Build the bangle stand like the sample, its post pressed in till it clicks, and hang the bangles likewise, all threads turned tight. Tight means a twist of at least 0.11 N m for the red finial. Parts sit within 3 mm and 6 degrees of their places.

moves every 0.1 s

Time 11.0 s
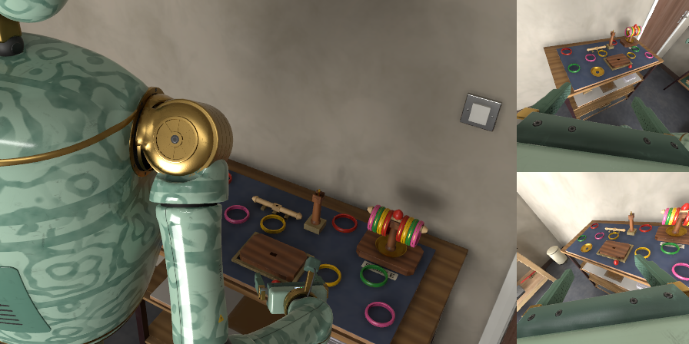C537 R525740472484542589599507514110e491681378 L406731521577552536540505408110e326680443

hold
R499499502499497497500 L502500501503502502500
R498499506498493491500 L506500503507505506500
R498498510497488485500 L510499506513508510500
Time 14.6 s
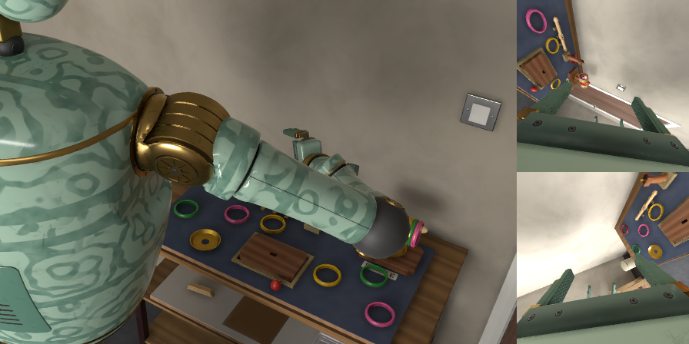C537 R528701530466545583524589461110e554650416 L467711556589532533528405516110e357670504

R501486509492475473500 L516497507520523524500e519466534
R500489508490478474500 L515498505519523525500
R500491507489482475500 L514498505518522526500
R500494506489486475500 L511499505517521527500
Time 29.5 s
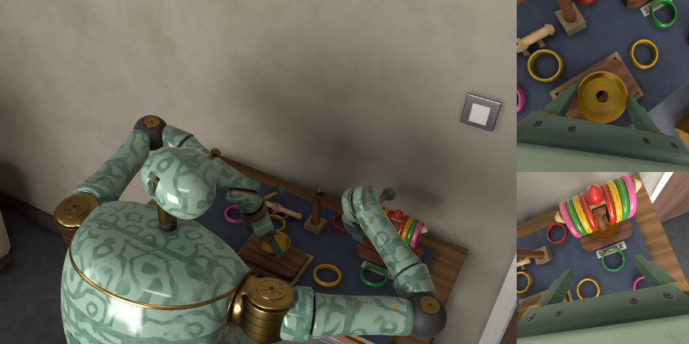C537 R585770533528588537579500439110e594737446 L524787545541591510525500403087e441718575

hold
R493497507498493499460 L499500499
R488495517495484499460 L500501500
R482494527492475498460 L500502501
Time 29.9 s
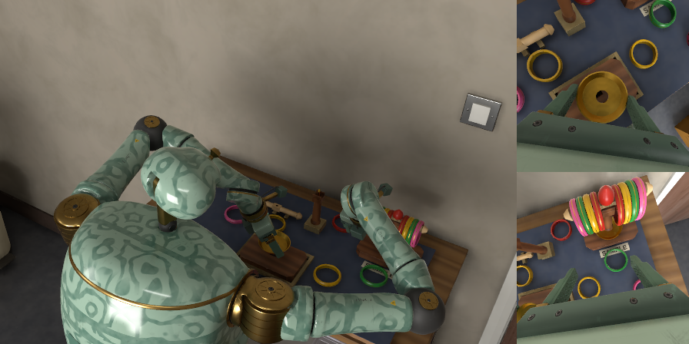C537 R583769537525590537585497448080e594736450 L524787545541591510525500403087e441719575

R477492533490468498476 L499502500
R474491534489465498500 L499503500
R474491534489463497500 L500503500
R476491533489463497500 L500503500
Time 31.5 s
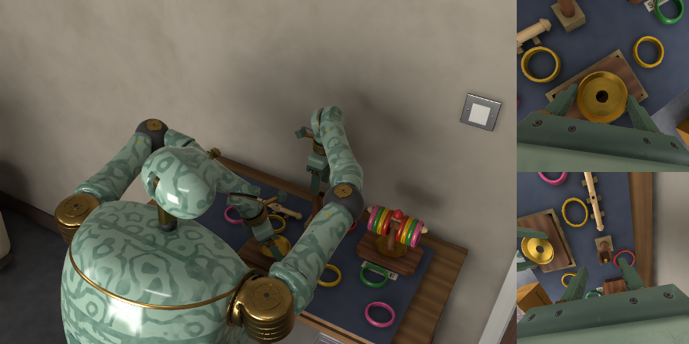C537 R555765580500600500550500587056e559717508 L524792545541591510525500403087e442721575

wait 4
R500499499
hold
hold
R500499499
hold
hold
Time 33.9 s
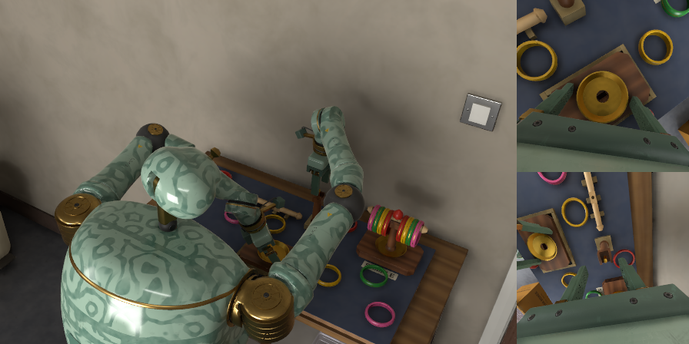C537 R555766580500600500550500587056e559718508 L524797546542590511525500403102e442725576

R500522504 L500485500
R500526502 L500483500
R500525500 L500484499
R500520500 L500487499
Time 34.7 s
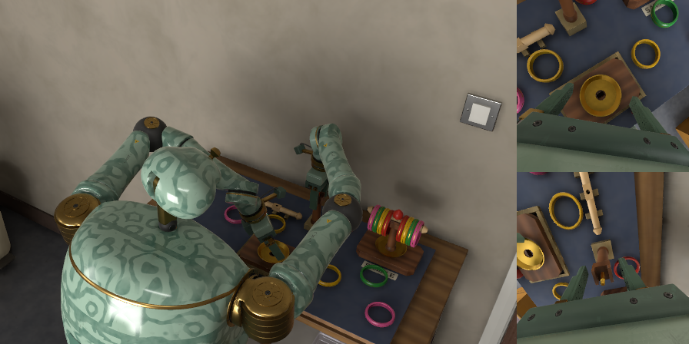C537 R555780581500600500549500587056e559726509 L524789546542590511525500403102e441720576

R500499500500500500460
R500499500500500500460 L499499500
R500499499500500500487
hold
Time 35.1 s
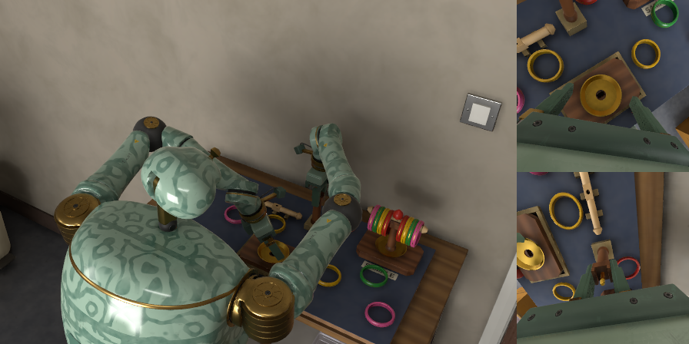C537 R555780581500600500549500587027e559725509 L524788546542590511525500403102e441720576

hold
hold
hold
R499492500 L496500508500501500460
R499484500 L492500518500502500460
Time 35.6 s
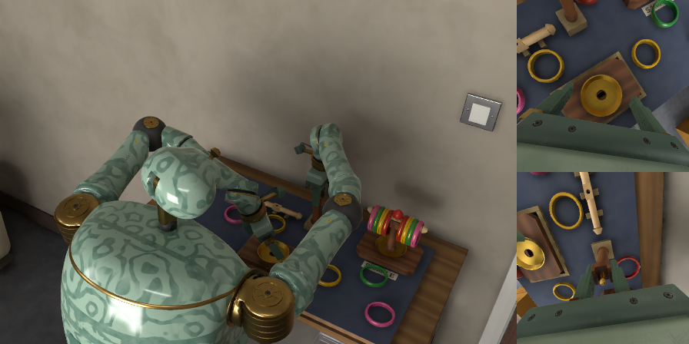C537 R555779581500600500549500587027e559725509 L523789547542590511524500403100e439720576

R499477500 L487501530500503500460
R497475497 L484501538500504500475
R489476485 L483500543500505500500
R480480472e526492481 L483500545501507500500
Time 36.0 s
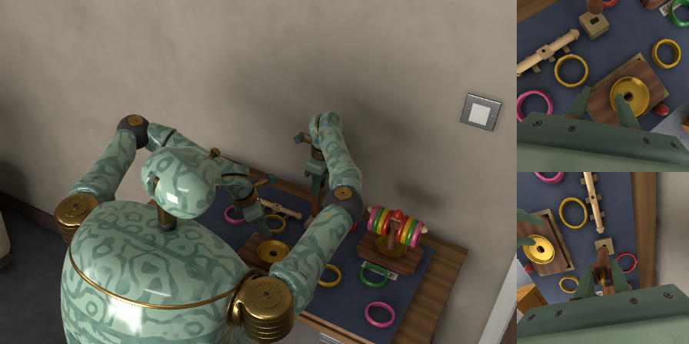C537 R553769579500600500549500587027e560719507 L518789563542590508519500402044e428721580

R474487463 L485499545501510500500
R471492460499501500500 L488498546500513500500
R470494460 L492496546500517500500
R469494460499501501500 L496495545501522501500
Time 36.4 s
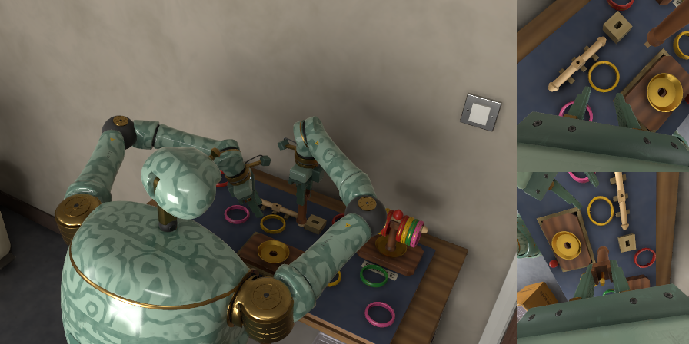C537 R541765564501600500550499587027e571718498 L513789582543590499500499400044e419724582

R470495460 L501494542502527501500
R472496461 L506494538501530501500
R476500467499501500500 L507499531501527500500
R482505475 L506506523501522500500
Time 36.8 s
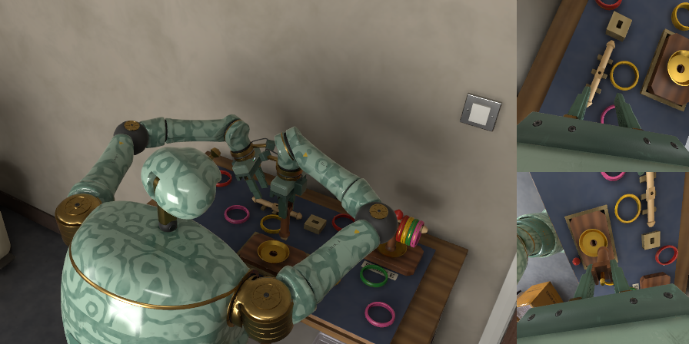C537 R529763549500600501551499586027e575718493 L516787599539591483461499408044e428727580

R489509485 L503511514501513500500
R495511493 L501512506501505500500
hold
R499502499 L499502500
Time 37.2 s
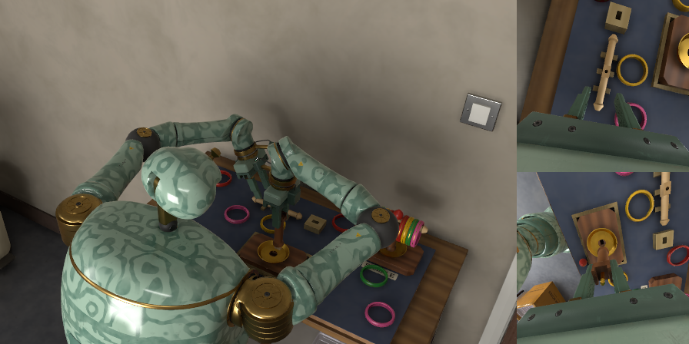C537 R526767545500600500551500586027e576721493 L517791603536591479450500413044e434731579

hold
hold
L500499500
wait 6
L500499500
hold
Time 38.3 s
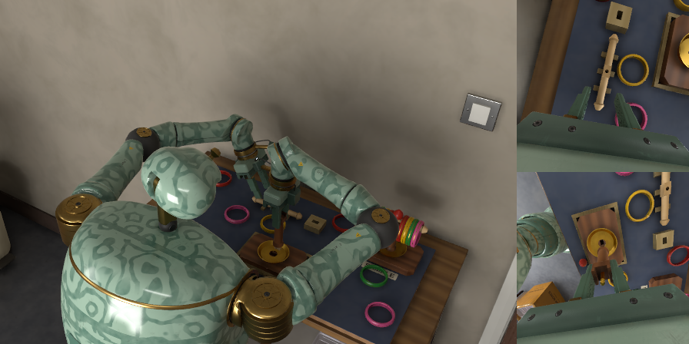C537 R526767545500600500551500586027e576721493 L517791603536591479450500413044e434731579

hold
hold
R496505501500499500500e499509503 L500499499
R494510503500498501500e497511505
R494511504
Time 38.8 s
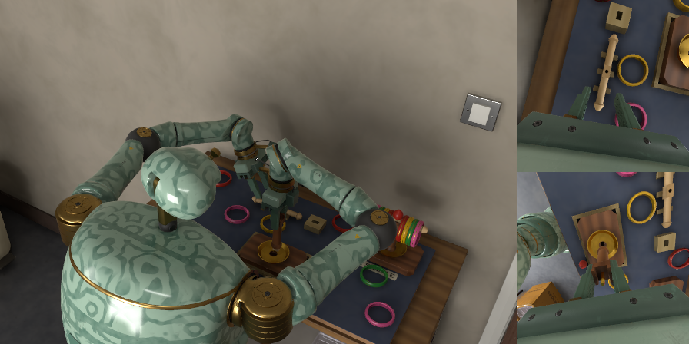C537 R525769546500600500550500587027e575724494 L517791603536591479450500413044e434731579

R495509503
R497508501
R499506500
R500506499
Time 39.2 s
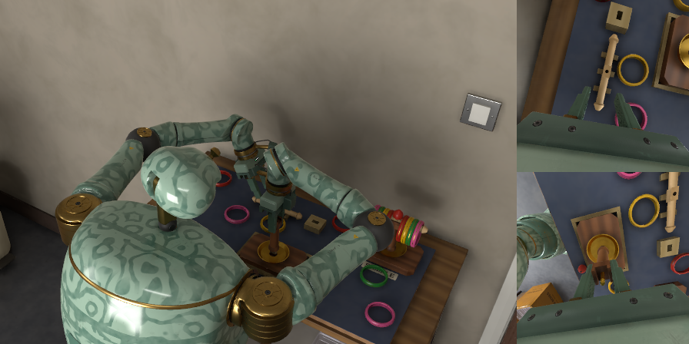C537 R523773547499600500549501587027e575726495 L517791603536591479450500413044e434731579

R500506499
R499505499
R499505499
R500503499500499500500
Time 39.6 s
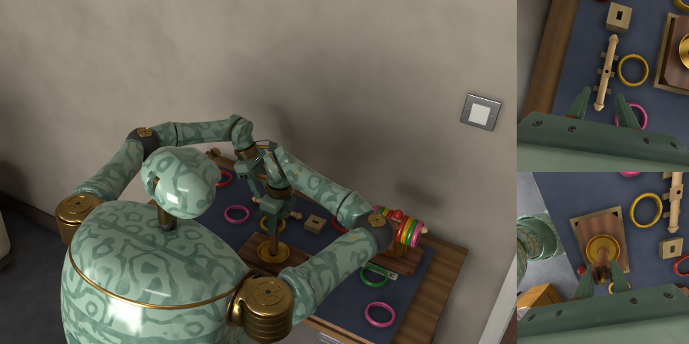C537 R523776546499600500550501587027e575727495 L517791603536591479450500413044e434731579

hold
hold
hold
R499502500
R499506500
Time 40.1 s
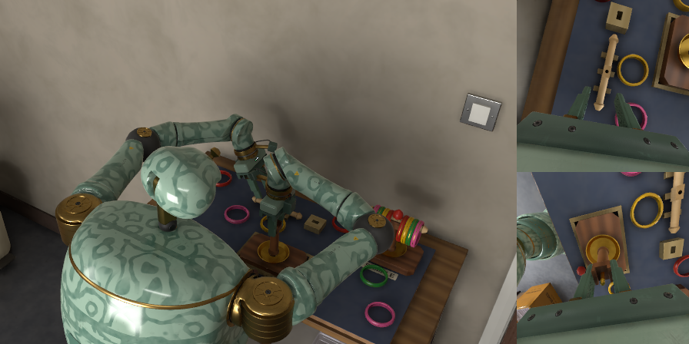C537 R523777547499600500549501587027e575728495 L517791603536591479450500413044e434731579

R500507499
R500507499
R500509500
R500511500
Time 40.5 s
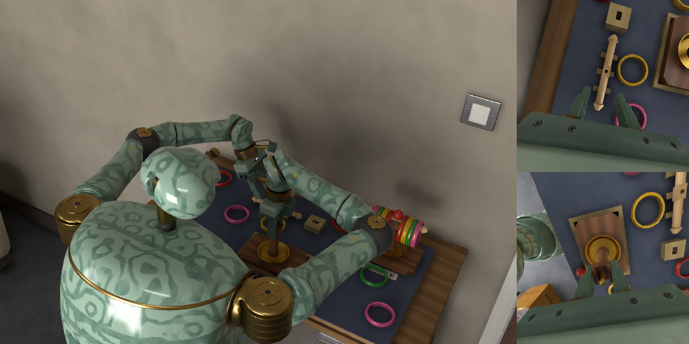C537 R523778546499600500549500587027e575729495 L517791602537591479450500413044e434731579

hold
hold
hold
R500507500
R500503500
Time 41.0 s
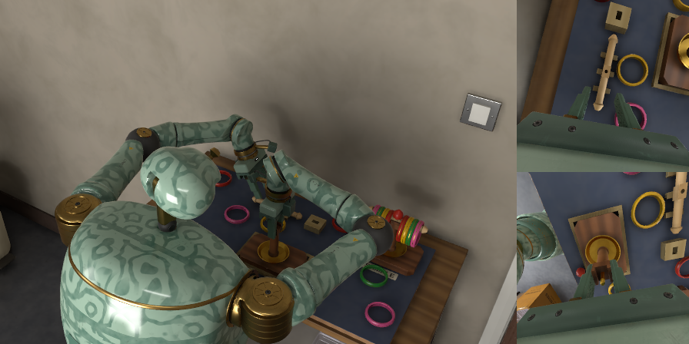C537 R523778546499600500549500587027e575729495 L517791602536591479450500413044e434731579

R500500500
R500497500
hold
hold
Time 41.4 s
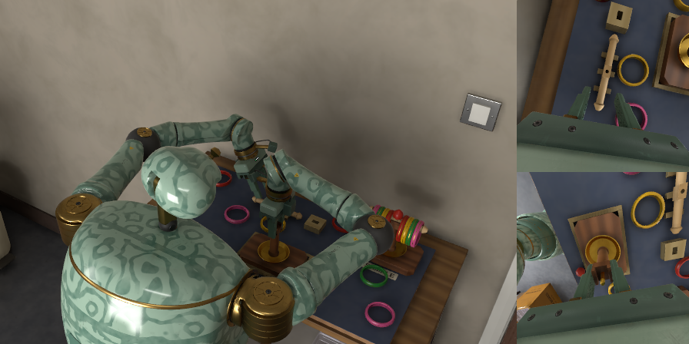C537 R523778547499600500549501587027e575728495 L517791603536591479450500413044e434731579

R499497499
hold
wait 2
R500499499
hold
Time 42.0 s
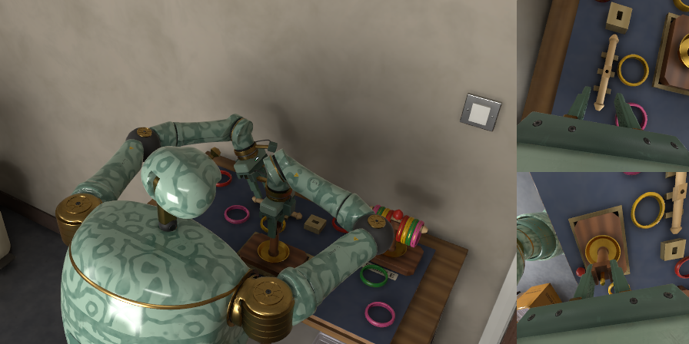C537 R523778547499600500549501587027e575728495 L517791603536591479450500413044e434731579

hold
hold
R499498499500500500521
hold
hold
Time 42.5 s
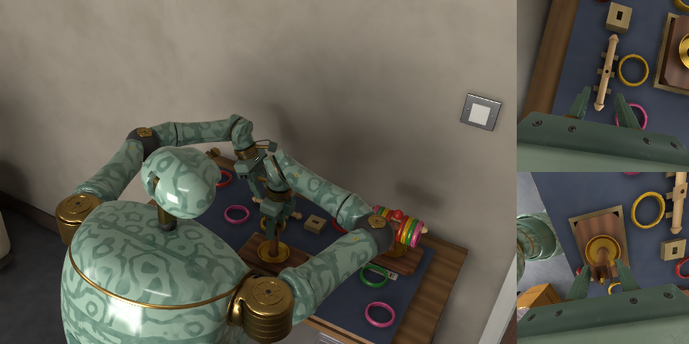C537 R523778546499600500549501587048e575728495 L517791603536591479450500413044e434731579

R500500500
L500500500
R500494499 L501505499500501500500
R500484499 L501513498
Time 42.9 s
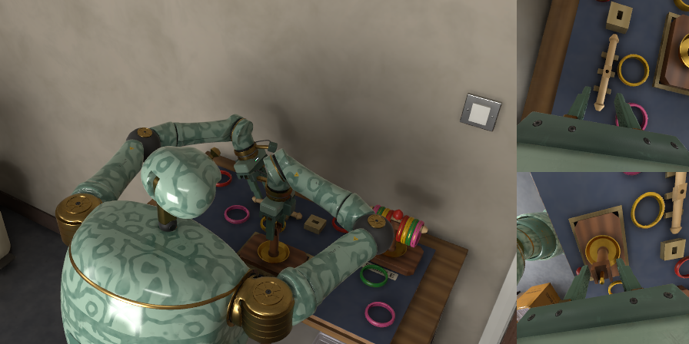C537 R523777547499600500549501587048e575728495 L517792603536591479450500414044e435731579

R500477499 L501518499500501500500
R500474499 L500519500
R499477499 L500516500
R499483499 L500513499
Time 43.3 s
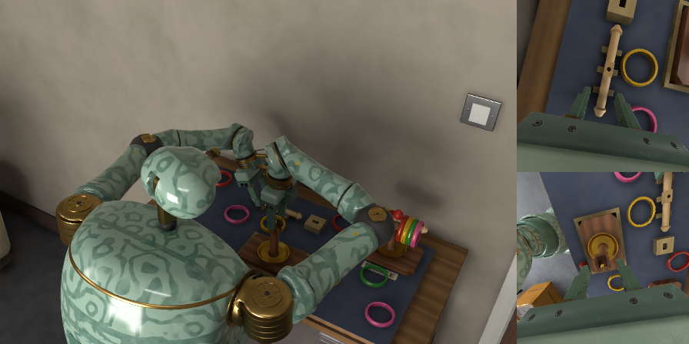C537 R523767546499600500549501587048e574721495 L517800602536591478449500414044e436736578

R499490500 L500507499
hold
R500499499 L500500500
L499500500500500500464
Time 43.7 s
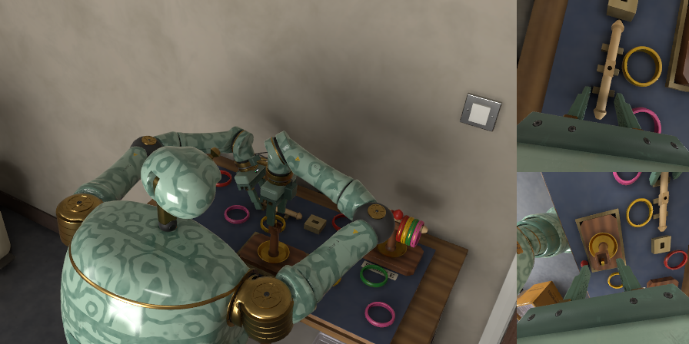C537 R523764546499600500549501587048e574719495 L518802602536591479449500414044e436737578

hold
hold
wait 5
R499499500
hold
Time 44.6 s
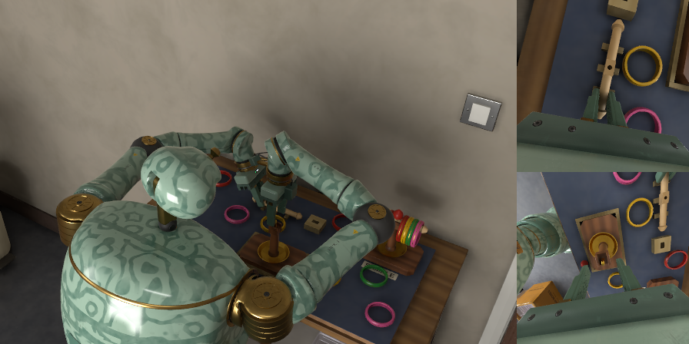C537 R523764546499600500549501587048e574719495 L517802602536591478449500414015e436737578

hold
R503498493500496500503 L499488499
R508496485500490500500 L499476496
R514493476501482500500 L499465484
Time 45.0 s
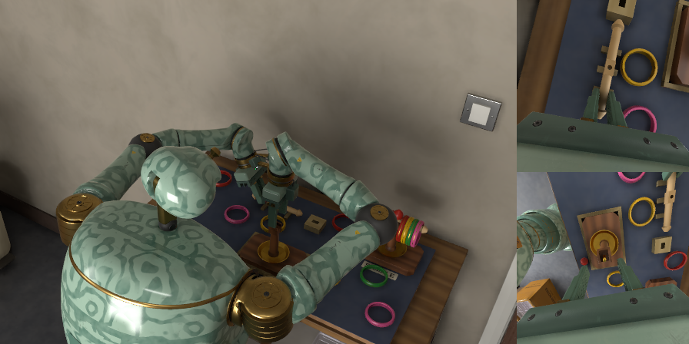C537 R525764544499600500543501590051e576719492 L517797602536591479449500414015e435734579

R517492470500474500500 L498461471
R518491469500468500500 L497461462
R517492470500465500500 L497464458
R515493472500464500500 L497465455
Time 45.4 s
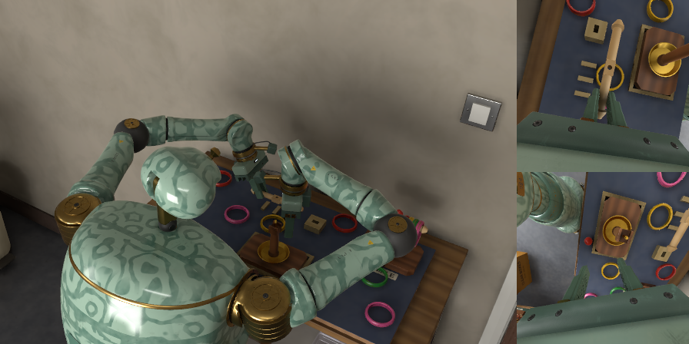C537 R532760531499600500500500600051e583715480 L516782588536591479449501414015e426724580

R514494473500464499500 L497466454499500499500
R513495475500465499500 L496468453
R511495477499465500500 L496469452499500500500
R510496479499467500500 L496472451
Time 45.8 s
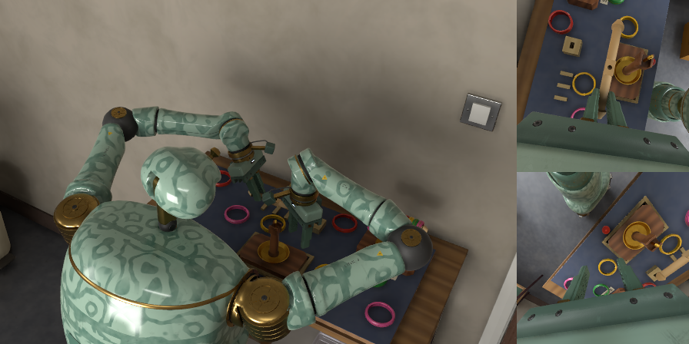C537 R537758520500600500449500586051e588712468 L514768568537591479450501414015e421715580

R510496480500469500500 L495476451499499500500
R508497483500473500500 L495483455
R506497487500478500500 L496491462
R505498491500484499500 L498501476
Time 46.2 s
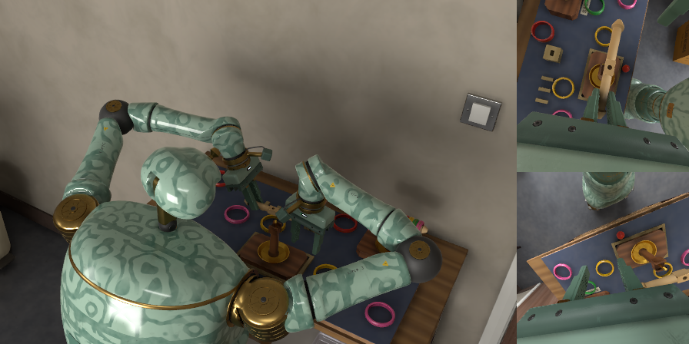C537 R541757513499600500419499559051e590711460 L511761550537590480451501413015e420709579

R503498494500490499500 L499509489e502500500
R501499497499495500500 L499508497
hold
R500499499500500500500
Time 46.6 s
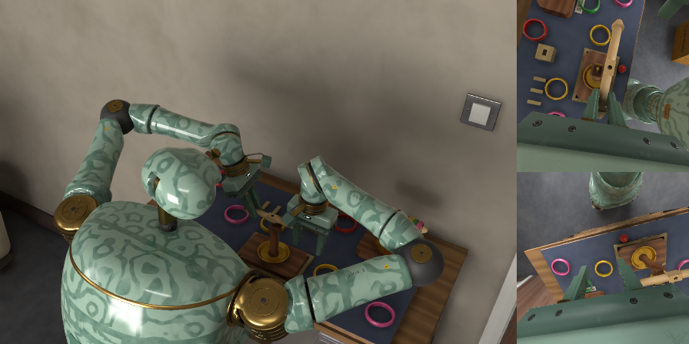C537 R542757512500600500414500551051e590711458 L511763547537590479451500413015e420709579

hold
L500500499
hold
hold
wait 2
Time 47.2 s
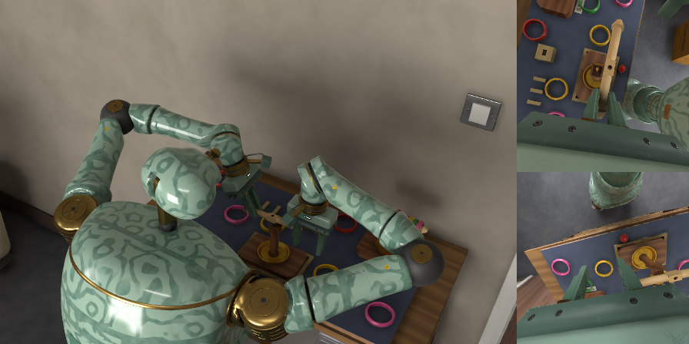C537 R542757511500600500414500551051e590711458 L511763547537590479451500413015e420709579

L503501505
L505502510501500500500
L505503510
L504502508501501499500
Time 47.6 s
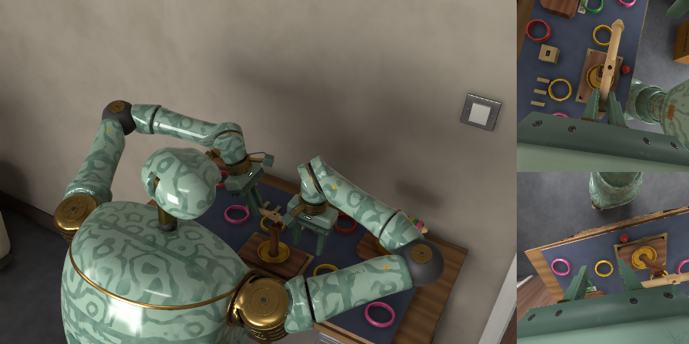C537 R542757511500600500414500551051e590711458 L512764550537591480450501413015e422710579

L503503505
L501504501
L500505500
L499507500
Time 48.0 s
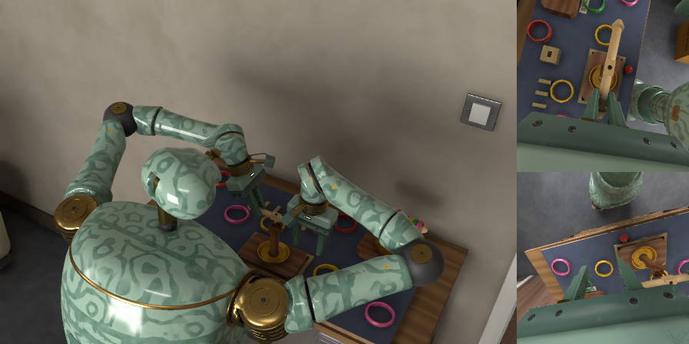C537 R542757511500600500414500551051e590711458 L513766551538590480450502414015e422711579

L499510500
L500512499
L500512499
L499513500
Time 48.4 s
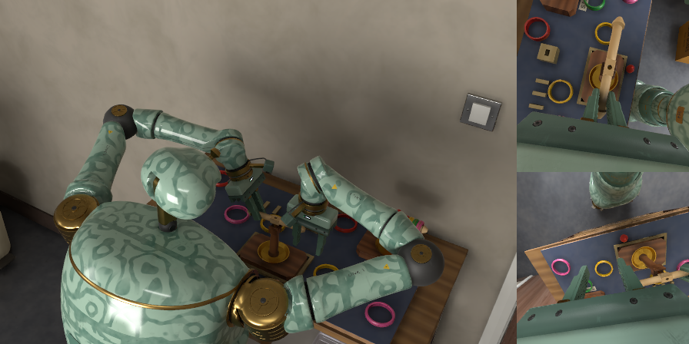C537 R542756511500600500414500551051e590711458 L513770551539590479450502414015e422714580

L500511500
hold
hold
hold
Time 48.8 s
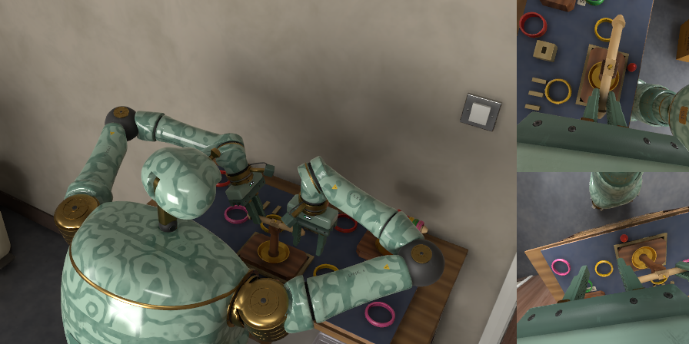C537 R542756511500600500414500551051e590711458 L513773551538590480449502414014e422715580

hold
hold
L500500500503500502500
L500500500505500503500
L500500500505500503500
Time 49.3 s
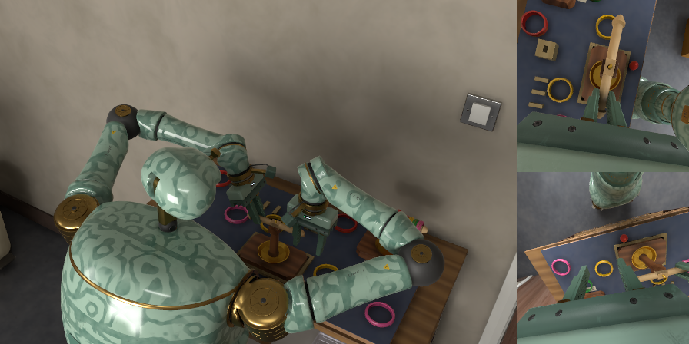C537 R542756511500600500414500551051e590711458 L513773551535592484449504414014e424713579

L499500500504500502500
L499500500503500501500
hold
hold
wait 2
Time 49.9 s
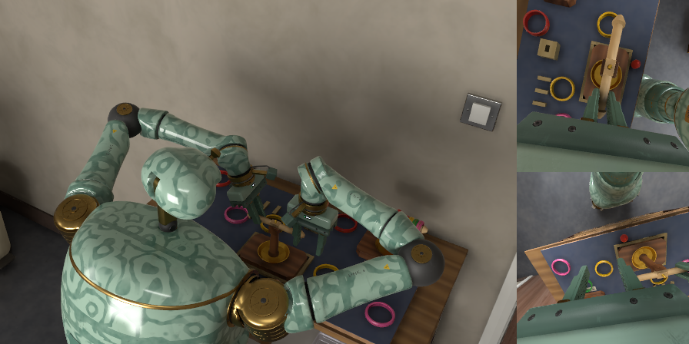C537 R542757511500600500414500551051e590711458 L513773552534593487449507414014e425712578

L500500499500500501526
hold
L500500499500500500500
hold
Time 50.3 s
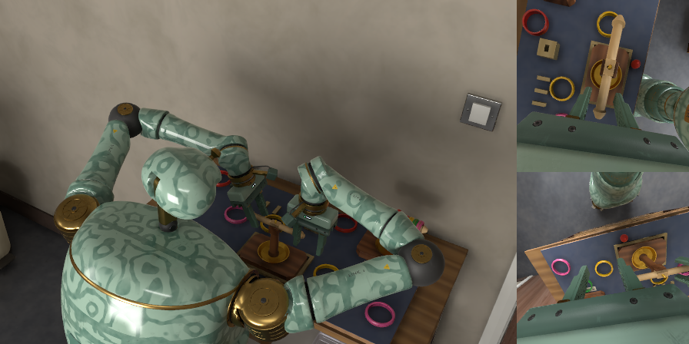C537 R542757511500600500414500551051e590711458 L513773551534593487449506414040e425711578

R498501500 L499494499
R497504501 L499484499
R495507502 L496476503500499500500
R494510503 L491472511500497500500
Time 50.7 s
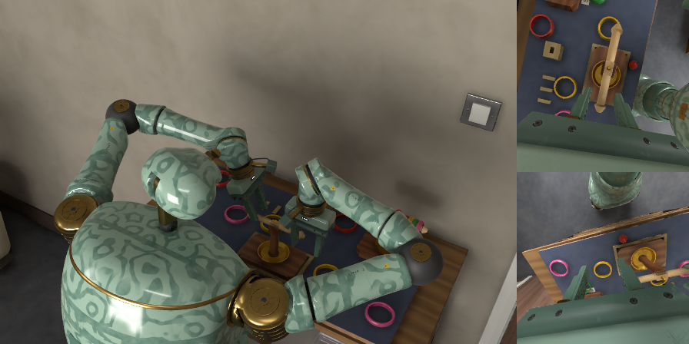C537 R540759512500600500414500551051e590712459 L512766552534593487450506414040e424709578

R492513504 L484479523500494499540
R490516505 L478494536500491499540
R488518506 L474507544500488499534
R487519507 L475511547500485499500
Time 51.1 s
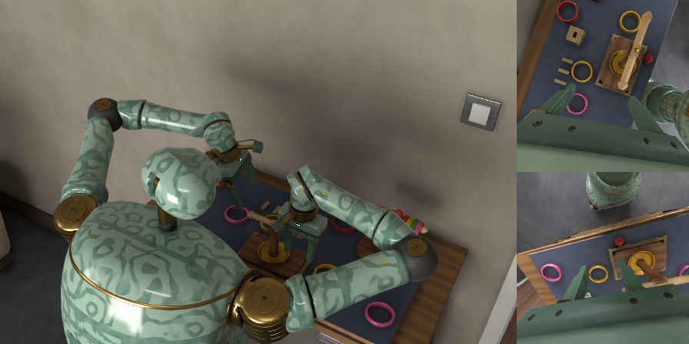C537 R536766515500600500414500551051e590715464 L504764569537592492464507407095e412709579

R487520507 L477512547500482498500
R488521506 L479514548500479497500e475510500
R488520506 L480515549499475497500e479507499
R487520506 L481516549499472497500e486510500
